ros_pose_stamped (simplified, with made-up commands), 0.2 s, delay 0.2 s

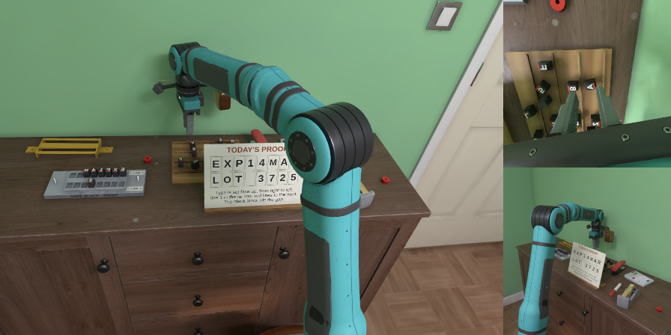R 696 387 99, -1 0 -100, 95 32 0, 27. Camera -249 284 745, 76 -9 -64, -4 -99 9
pose: {position: {x: 0.6958, y: 0.3870, z: 0.0994}, orientation: {x: -0.581, y: -0.814, z: 0.000, w: 0.003}}
gripper: {position: 0.0267}

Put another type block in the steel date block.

pose: {position: {x: 0.7040, y: 0.3732, z: 0.0585}, orientation: {x: -0.576, y: -0.817, z: 0.003, w: -0.001}}
